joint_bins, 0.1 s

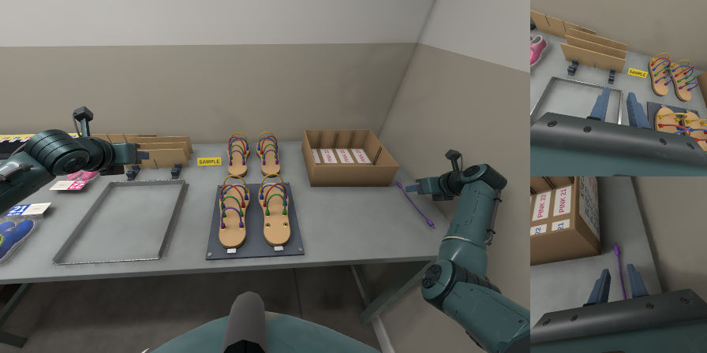R joints 35 20 38 65 20 -75 136, 576 -548 50, 64 1 -77, 1 -100 -1, 30. L joints 49 60 -46 109 43 -59 -137, 591 306 217, 80 -7 -60, -5 -100 5, 31. Torso joints 445. Base. Camera 113 -6 541, 75 -5 -66, -7 -100 0

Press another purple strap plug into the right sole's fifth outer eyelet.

128 128 128 128 128 128 128 70 128 128 128 128 128 128 128 71 128 128 128 128
